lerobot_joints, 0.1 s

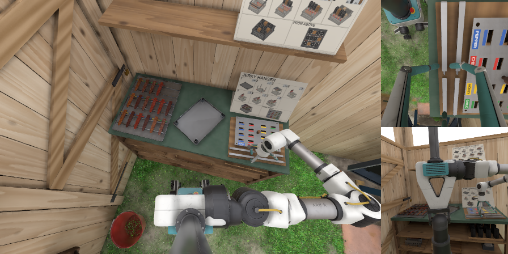R joints 102 97 -123 119 -103 72 -114, 297 -422 37, 0 -1 -100, 76 -65 1, 109, tips 0 -22 200, 19 11 200, -119 69 177. Torso joints 442. Base. Camera 38 -12 1084, 42 0 -91, -1 -100 -1
{"j1.pos": 101.8, "j2.pos": 97.0, "j3.pos": -123.4, "j4.pos": 119.5, "j5.pos": -103.2, "j6.pos": 71.7, "j7.pos": -114.2, "grip.pos": 62, "thumb_x.pos": 0.0, "thumb_y.pos": -22.5, "thumb_z.pos": 199.6, "index_x.pos": 19.5, "index_y.pos": 11.1, "index_z.pos": 199.8, "middle_x.pos": -119.1, "middle_y.pos": 68.9, "middle_z.pos": 177.1, "t1.pos": 442.0, "forward.pos": 0.0, "left.pos": 0.0, "turn_left.pos": 0.0}

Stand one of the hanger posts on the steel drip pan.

{"j1.pos": 100.2, "j2.pos": 96.0, "j3.pos": -124.2, "j4.pos": 118.7, "j5.pos": -104.0, "j6.pos": 69.2, "j7.pos": -113.7, "grip.pos": 63, "thumb_x.pos": 0.0, "thumb_y.pos": -22.6, "thumb_z.pos": 200.1, "index_x.pos": 19.2, "index_y.pos": 11.0, "index_z.pos": 199.7, "middle_x.pos": -119.3, "middle_y.pos": 69.1, "middle_z.pos": 176.9, "t1.pos": 441.9, "forward.pos": 0.1, "left.pos": 0.1, "turn_left.pos": 0.0}
